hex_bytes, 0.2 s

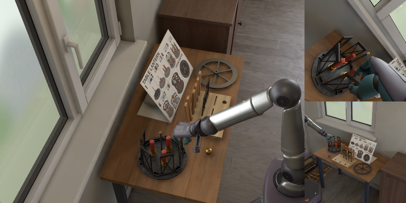R 54 1454 974, 1 98 18, -94 -5 33, 8, tips 15 31 124, 16 63 126, 7 44 69, -10 41 62, -21 39 56. Base. Camera 1631, -4 77 64, 100 5 0

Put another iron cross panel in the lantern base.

7DB80A735800800800EDC8008008008008008008007FC8158018028127FB7FE812800800800
